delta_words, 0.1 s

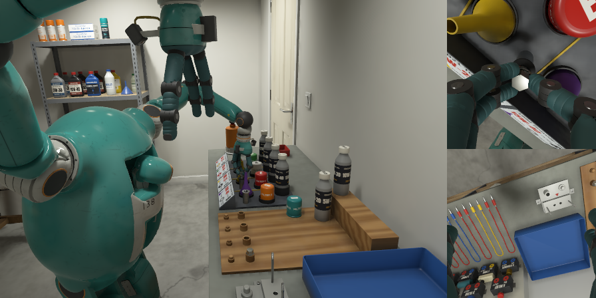R -53 80 431, 0 100 0, 22 0 98, 126, tips 0 -75 146, 12 74 147, -12 74 147. L 61 480 1230, -6 99 8, 69 10 -72, 8, tips 0 14 146, 12 -10 147, -12 -11 147. Base. Camera 572, -1 29 96, 100 4 0

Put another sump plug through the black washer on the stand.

R right 0 L down 10 close 8t500493498i500506497m500506498 B500500500
